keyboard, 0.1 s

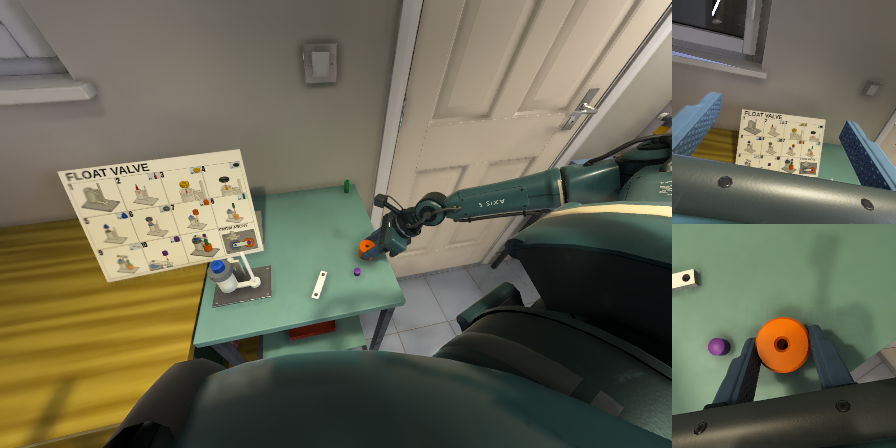R 87 505 406, -57 81 14, 24 0 97, 44. L -435 -29 -38, -13 7 99, 99 1 13, 110. Base. Head -30 45. Camera 536, 0 71 70, 100 0 0

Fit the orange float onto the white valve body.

R> a7 r7 s3 q1 x4
